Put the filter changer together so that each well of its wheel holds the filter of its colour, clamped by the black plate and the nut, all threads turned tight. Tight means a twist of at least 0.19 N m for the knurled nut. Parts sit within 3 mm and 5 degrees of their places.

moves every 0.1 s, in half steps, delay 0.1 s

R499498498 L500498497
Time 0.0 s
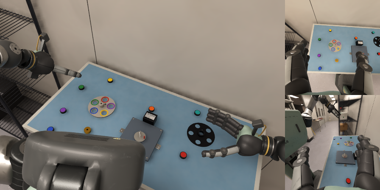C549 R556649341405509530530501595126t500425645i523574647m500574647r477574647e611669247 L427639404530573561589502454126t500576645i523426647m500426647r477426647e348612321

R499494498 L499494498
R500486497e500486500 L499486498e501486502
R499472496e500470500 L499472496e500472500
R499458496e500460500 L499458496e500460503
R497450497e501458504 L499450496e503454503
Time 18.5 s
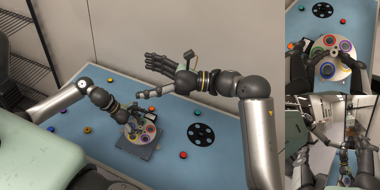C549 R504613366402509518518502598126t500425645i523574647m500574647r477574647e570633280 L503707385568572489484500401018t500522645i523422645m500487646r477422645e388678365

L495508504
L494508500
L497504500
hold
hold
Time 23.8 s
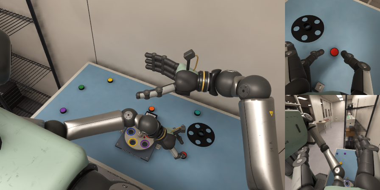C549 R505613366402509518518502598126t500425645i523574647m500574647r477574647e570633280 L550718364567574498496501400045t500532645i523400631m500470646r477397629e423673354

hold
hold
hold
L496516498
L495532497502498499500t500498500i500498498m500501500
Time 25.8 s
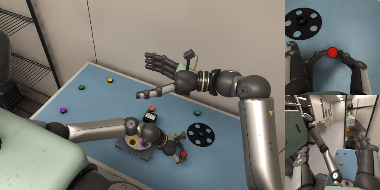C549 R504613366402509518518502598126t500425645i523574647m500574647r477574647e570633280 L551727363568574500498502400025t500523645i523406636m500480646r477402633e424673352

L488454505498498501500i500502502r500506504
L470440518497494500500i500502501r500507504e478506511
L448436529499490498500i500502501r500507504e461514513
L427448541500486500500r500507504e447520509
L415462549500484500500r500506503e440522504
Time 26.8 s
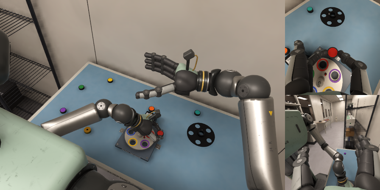C549 R504613366402509518518502598126t500425645i523574647m500574647r477574647e570633280 L522711381567574512517501401025t500522645i523416643m500480646r477420644e400682354

L464534520500490500500
L481524508
L494506502
hold
hold
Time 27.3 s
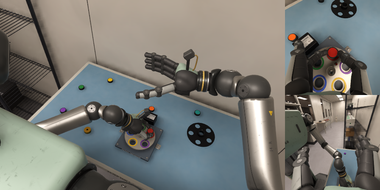C549 R504613366402509518518502598126t500425645i523574647m500574647r477574647e570633280 L514717387565574517524501403025t500522645i523416643m500480646r477422645e391683354

hold
hold
L496504495500498500500
L496510493
L498510494
L497506497
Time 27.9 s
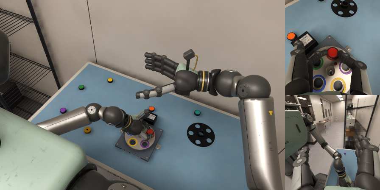C549 R504613366402509518518502598126t500425645i523574647m500574647r477574647e570633280 L514718386565574517524501403025t500522645i523416643m500480646r477422645e391683353

L497502500502500499500
hold
hold
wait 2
L497498497
L497500497
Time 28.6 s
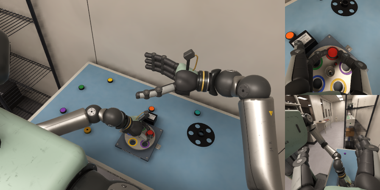C549 R504613366402509518518502598126t500425645i523574647m500574647r477574647e570633280 L514720386565574517524501403025t500522645i523416643m500480646r477422645e390684353

L499504498
L499504498
L499502498
hold
hold
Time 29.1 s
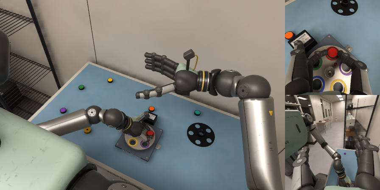C549 R504613366402509518518502598126t500425645i523574647m500574647r477574647e570633280 L514720386565574518524502403025t500522645i523416643m500480646r477421645e390684353

hold
Lt500495499i500498499m500506498r500501500
Lt500501500i500499500m500501500r500501500
L496498498m500499500r500501500
Lt500501500r500500501
Lt500501500i500501500m500499500
Lt500501500i500499500m500499500r500499500
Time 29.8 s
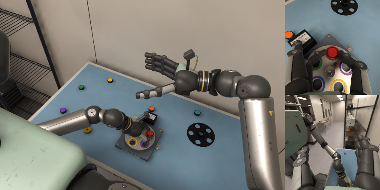C549 R504613366402509518518502598126t500425645i523574647m500574647r477574647e570633280 L514720386565574517524501403028t500524645i523416643m500478647r477420644e390684353

Lt500504500i500498499m500496500r500497498
Li500499500m500497500r500498499
Lt500502500i500498499r500497498
Lt500501500
Li500498499
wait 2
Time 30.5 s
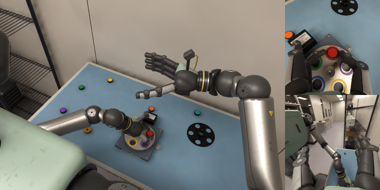C549 R504613366402509518518502598126t500425645i523574647m500574647r477574647e570633280 L514720386565574517524501403035t500527645i523413641m500475647r477416642e390684353

hold
L499494498
L499488498
L494478508i500493495r500493496
L486468520500496500500i500494496r500488492
L473464539500492500500t500503500i500489492m500496500r500487491
L458464562500490500500t500505500i500493494m500494500r500489492e494492518
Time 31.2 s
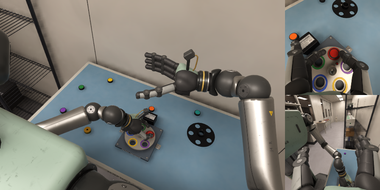C549 R504613366402509518518502598126t500425645i523574647m500574647r477574647e570633280 L512715389565574519526501404035t500527645i523409639m500475647r477408637e390683353

L451470579500488500500t500505500r500492494e491490526
L448478587500488500500i500494495r500495496e491488526
L445486587498488501500i500493495e488488526
L445488587500488500500
L444492588500488500500
